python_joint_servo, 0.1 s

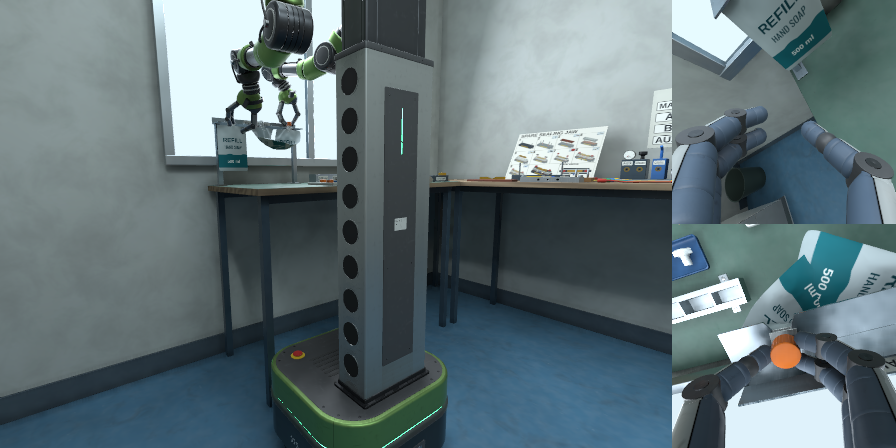R joints -14 39 61 -40 -113 -78, 661 -143 1108, 0 0 -100, 17 99 0, 18, tips 0 -18 145, 12 18 146, -12 17 146. L joints -5 -21 121 18 -80 44, 464 182 1047, 73 15 -66, -39 -70 -59, 32, tips 0 25 146, 12 -24 147, -12 -24 147. Torso joints 836. Base. Camera -779 665 864, 79 -59 -15, -60 -80 -1
right.servo_j([-0.245, 0.679, 1.067, -0.691, -1.969, -1.356])
right.gripper.move(0.018)
right.move_thumb(0.000, -0.018, 0.145)
right.move_index(0.012, 0.018, 0.146)
right.move_middle(-0.012, 0.017, 0.146)
left.servo_j([-0.091, -0.358, 2.108, 0.316, -1.395, 0.772])
left.gripper.move(0.032)
left.move_thumb(0.000, 0.025, 0.146)
left.move_index(0.012, -0.024, 0.147)
left.move_middle(-0.012, -0.024, 0.147)
torso.move(0.836)
base.move(0.000, 0.000, 0.000)

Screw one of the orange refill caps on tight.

right.servo_j([-0.246, 0.680, 1.064, -0.692, -1.967, -1.356])
right.gripper.move(0.004)
right.move_thumb(0.000, -0.014, 0.144)
right.move_index(0.012, 0.015, 0.145)
right.move_middle(-0.012, 0.016, 0.146)
left.servo_j([-0.090, -0.358, 2.108, 0.317, -1.396, 0.771])
left.gripper.move(0.031)
left.move_index(0.012, -0.023, 0.146)
